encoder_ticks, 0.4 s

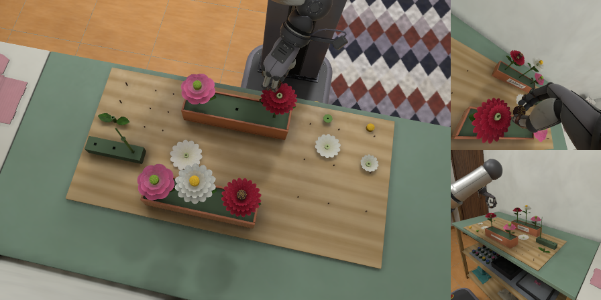R joints 129 32 69 126 -95 -91 119, 430 -53 1042, 0 0 -100, 86 -51 0, 16, tips 12 25 105, 20 53 105, 5 54 105, -8 35 50. Torso joints 767. Base. Camera 886 -65 1859, -31 -8 -95, -21 98 -1
3517,2411,2833,3477,962,1018,3397,16,12,25,105,20,53,105,5,54,105,-8,35,50,767,0,0,2048

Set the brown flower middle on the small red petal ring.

3489,2369,2817,3476,938,1033,3444,1,12,32,103,19,50,104,5,49,104,-8,35,50,767,0,0,2048
